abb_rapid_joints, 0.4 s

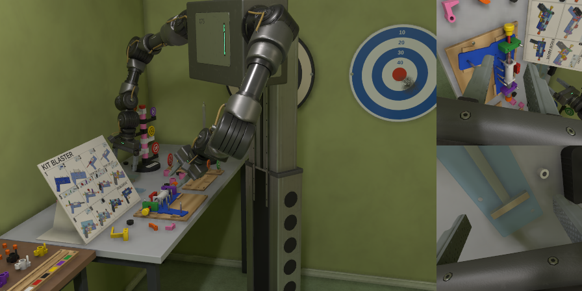R joints 31 77 -96 95 -21 -25 67, 252 -589 87, 11 -15 -98, 50 -85 18, 99. L joints 45 24 -123 119 21 -51 -45, 277 -24 179, 30 -64 -71, 30 -64 71, 37. Torso joints 931. Base. Camera 992 1447 716, -50 -83 -25, -85 52 -3
T_ROB_R: MoveAbsJ [31.0,76.7,-95.8,94.6,-21.1,-24.9,66.8], vmax, fine, tool0;
T_ROB_R: g_MoveTo 99.0;
T_ROB_L: MoveAbsJ [45.2,23.6,-122.8,118.6,21.3,-50.6,-45.4], vmax, fine, tool0;
T_ROB_L: g_MoveTo 37.5;
Set_torso [931.1];
Set_base [0.0,0.0,0.0];

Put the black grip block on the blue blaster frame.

T_ROB_R: MoveAbsJ [31.5,75.8,-92.9,85.5,-22.5,-19.1,103.7], vmax, fine, tool0;
T_ROB_L: MoveAbsJ [45.1,23.6,-122.9,118.4,21.3,-50.4,-45.4], vmax, fine, tool0;
Set_torso [932.2];
